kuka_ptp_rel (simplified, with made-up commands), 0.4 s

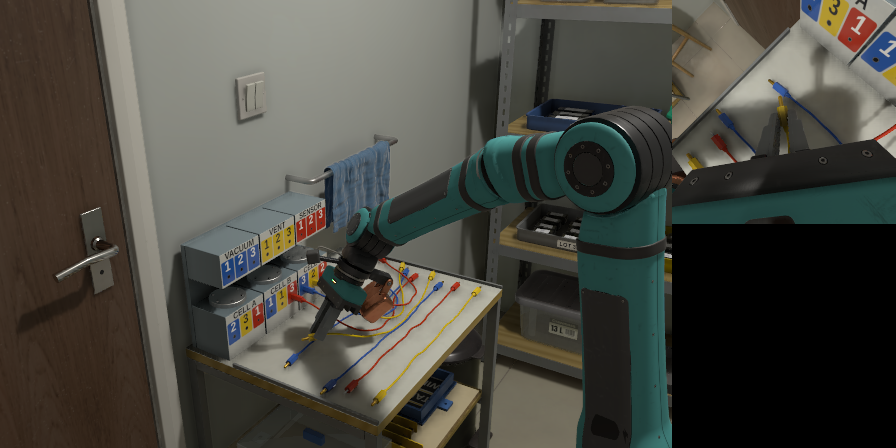R joints 1 4 119 39 56 81, 664 105 56, 13 52 -85, 97 -24 0, 12. Base. Camera -283 763 769, 74 -55 -39, -61 -79 -2

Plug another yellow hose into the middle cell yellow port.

PTP_REL {A1 0.11, A2 -1.03, A3 0.94, A4 0.30, A5 -8.54, A6 13.54}
GRIP(0.4)
